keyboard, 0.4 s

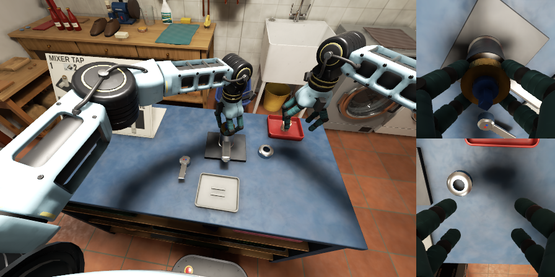R 285 391 380, 0 100 0, 99 0 -11, 57, tips 18 -37 131, 19 37 132, -19 37 131, -19 -36 131. L 70 460 422, -1 100 0, 45 0 -89, 30, tips 20 23 130, 19 -23 131, -19 -20 130, -19 20 130. Base. Head 9 51. Camera 1433, 0 78 63, 100 0 0

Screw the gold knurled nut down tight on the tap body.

L> k1 e46 x15 thumb 0 5 4 index 0 -7 7 middle 0 -7 7 ring 0 6 6
